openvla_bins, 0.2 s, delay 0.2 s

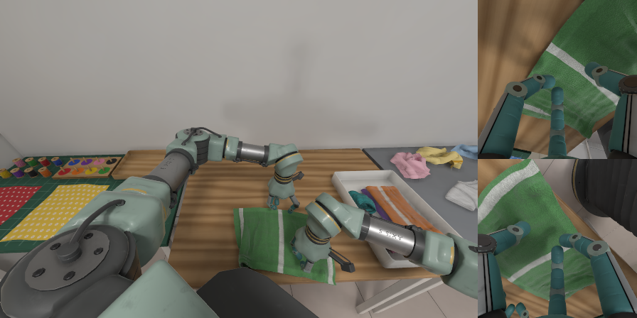R 198 306 547, 0 78 63, -97 16 -19, 32, tips 0 -48 147, 10 6 147, -10 6 147. L 150 179 692, 2 77 64, 86 31 -40, 33, tips 0 49 147, 10 -6 147, -10 -6 147. Base. Head 37 39. Camera 1441, 0 -77 -63

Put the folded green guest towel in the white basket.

123 132 131 127 146 143 57 128 128 128 128 128 128 128 128 128 141 132 133 127 111 116 59 128 128 128 128 128 128 128 128 128 128 128 128 128 128
